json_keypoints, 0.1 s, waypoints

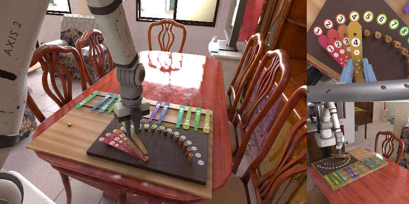R 485 57 83, 0 0 -100, 87 -50 0, 21. Base. Camera 76 -258 513, 75 43 -51, 51 -86 3
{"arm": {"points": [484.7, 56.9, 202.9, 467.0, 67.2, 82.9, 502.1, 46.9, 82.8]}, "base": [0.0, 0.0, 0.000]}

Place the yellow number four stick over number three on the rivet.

{"arm": {"points": [484.5, 56.7, 189.6, 469.2, 65.9, 69.7, 500.2, 48.3, 69.6]}, "base": [-0.8, 0.0, 0.000]}
